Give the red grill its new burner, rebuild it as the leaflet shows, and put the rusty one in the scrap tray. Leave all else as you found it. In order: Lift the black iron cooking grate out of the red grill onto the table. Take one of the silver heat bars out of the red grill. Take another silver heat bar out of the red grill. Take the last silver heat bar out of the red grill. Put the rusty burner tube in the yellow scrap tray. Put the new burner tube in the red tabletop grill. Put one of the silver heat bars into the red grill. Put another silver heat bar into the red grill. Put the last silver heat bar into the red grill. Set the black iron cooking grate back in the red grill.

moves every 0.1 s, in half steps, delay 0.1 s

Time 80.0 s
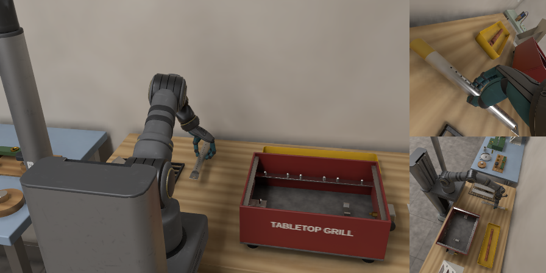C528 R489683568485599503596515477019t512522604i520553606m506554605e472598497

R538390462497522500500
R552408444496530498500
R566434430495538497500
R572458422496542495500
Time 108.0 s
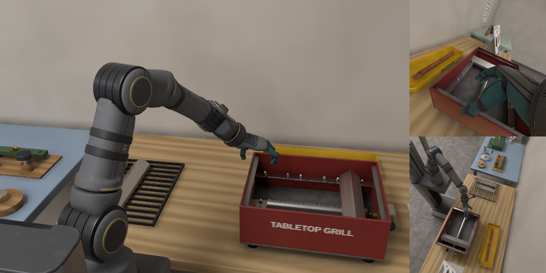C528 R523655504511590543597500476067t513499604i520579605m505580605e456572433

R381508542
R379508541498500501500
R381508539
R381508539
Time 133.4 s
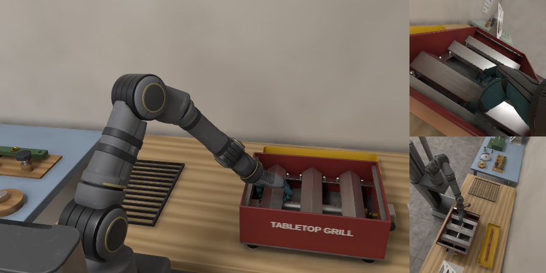C528 R538678491508594534597500477054t513505604i520572605m506572605e463581443

Rt500498500i500503500m500503500
Rt500495500i500505500m500505500
Rt500496500
hold
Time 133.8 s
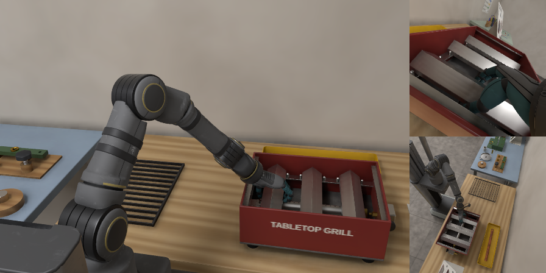C528 R538678491508594533597500477062t513502604i520576605m506576605e463581443

hold
hold
Rt499500500
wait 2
R500482500
R501460502
R500428500
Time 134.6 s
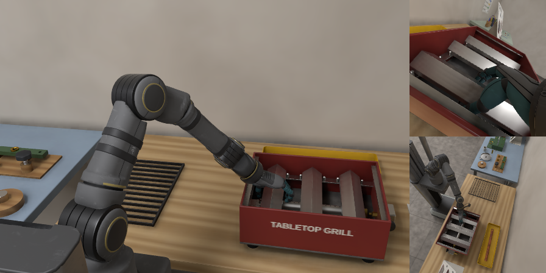C528 R538677491508594533597500477065t512500604i520577605m506577605e463580441

R495408504500496500500
R479394515499490498500
R458398528496480498500t500498500i500503500m500503500
R436426545495472497500
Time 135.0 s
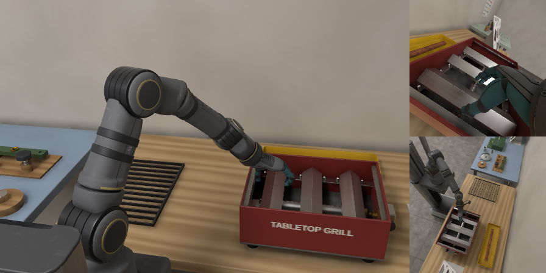C528 R536660492508594533598499480065t512500604i520578605m506578605e460572431

R419458554492464497500i500502500
R410492561490460495500
R407512564490458495500
R407530564490458495500
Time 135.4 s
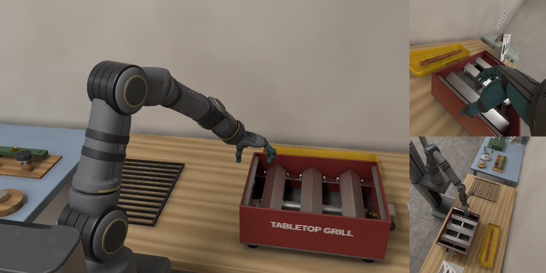C528 R521653502503595530600496503069t512498604i520580605m506580605e456570429

R407536564492458494500
R407540561492458494500e492510525
R406542560492458497500
R405542555492458497500
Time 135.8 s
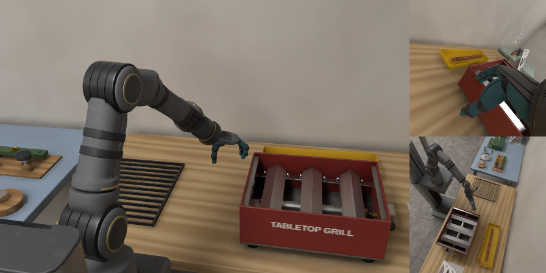C528 R504660513500597524595493529069t512498604i520580605m506580605e454572434

R404542554492458497500
R403542547492458494500
R402542542492458494500
R401540538492458494500
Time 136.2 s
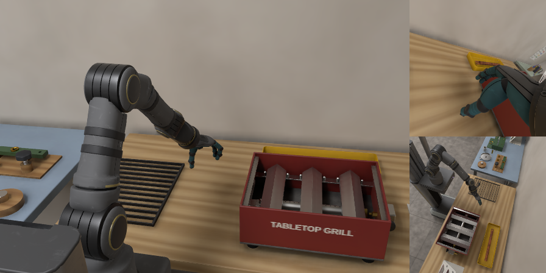C528 R487668523497598518584492553069t512498604i520580605m506580605e451575440

R400540534492460497500
R399540529492460497500
R397540528490458495500
R397542525490458495500
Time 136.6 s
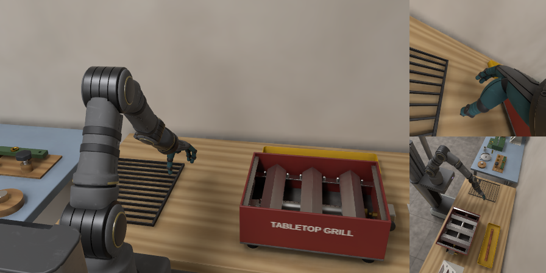C528 R468675529496599512568494573069t512498604i520580605m506580605e447578445

R396542523490458495500
R396542523493458495500e485528531
R396542523493458495500
R402542521493462495500
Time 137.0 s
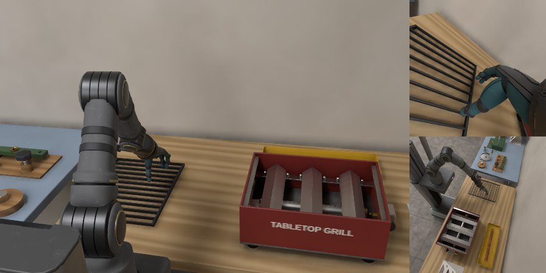C528 R449683533498600505545496589069t512498604i520580605m506580605e444583451

R409542520492464497500
R431534515495472497500
R454528511496480498500
R477514507
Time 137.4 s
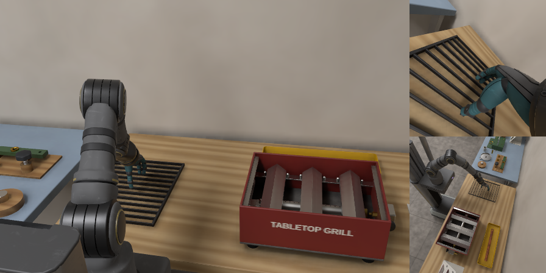C528 R434690536500600500526500597069t512498604i520580605m506580605e442589456

R491506502
hold
hold
hold
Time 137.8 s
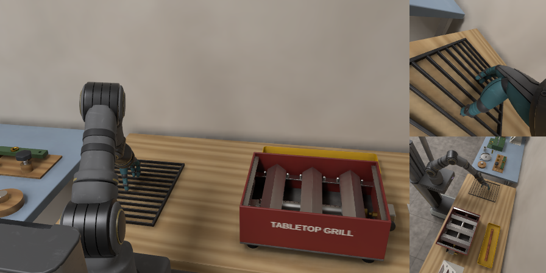C528 R431692537500600500523500597069t512498604i520580605m506580605e441590457

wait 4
R503498500
hold
hold
R503500500
hold
hold
R502508499
R502518499
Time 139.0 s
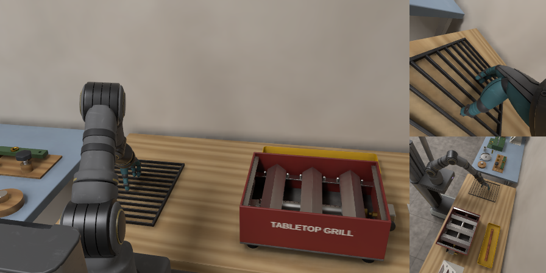C528 R432692537500600500523500597069t512498604i520580605m506580605e441590457

R502524499
R500524500t500503500i500497500m499497500
R503522500t500505500i500495500m499495500
R503520500t500505500i500495500m500495500
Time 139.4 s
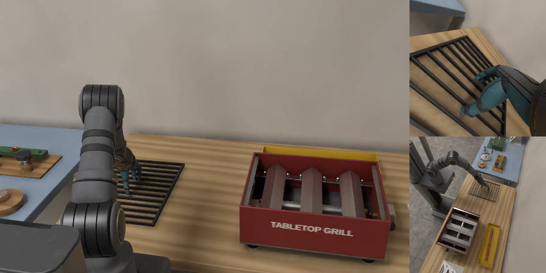C528 R432696537500600500523500597066t512500604i520579605m505579605e440592458

R500512500t500505500i500495500m500495500
Rt500505500i500495500m500495500
Rt500502500i500495500
Rt501500500i500499500m500495500
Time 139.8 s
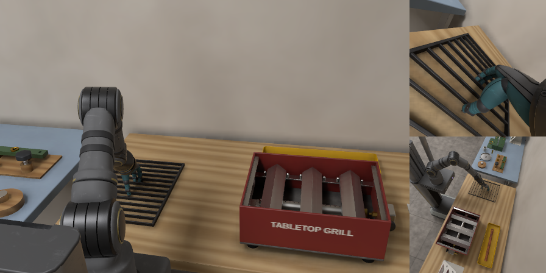C528 R432698537500600500523499597058t512504604i520573605m505575605e439593459

R502504499m500495500
R502502499
Rt501502500m500500501
Rt501517500i499492500m500493500
Rt502532495i499484499m500486498
Rt503541490i498479497m500480495
